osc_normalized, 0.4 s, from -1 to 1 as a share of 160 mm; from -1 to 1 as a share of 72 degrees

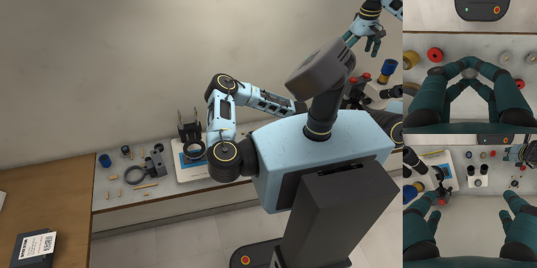R 381 -305 1290, 0 0 -100, 0 100 0, 101, tips 18 -59 131, 19 59 131, -19 59 131, -19 -59 131. L 300 -94 917, 0 0 -100, 0 100 0, 0, tips 19 3 130, 19 -3 131, -19 -4 130, -19 3 130. Base. Camera -395 339 1875, 68 -7 -73, -19 -98 -8

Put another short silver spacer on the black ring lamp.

[0.001, 0.003, 0.000, 0.000, 0.000, 0.000, -0.82, 0.000, 0.000, 0.000, 0.000, 0.000, 0.000, 0.000, 0.000, 0.000, 0.000, 0.000, 0.000, 0.238, 0.392, 0.328, 0.000, 0.000, 0.000, 1.00, 0.000, 0.000, 0.000, 0.000, 0.000, 0.000, 0.000, 0.000, 0.000, 0.000, 0.000, 0.000, 0.000, 0.000, 0.000]
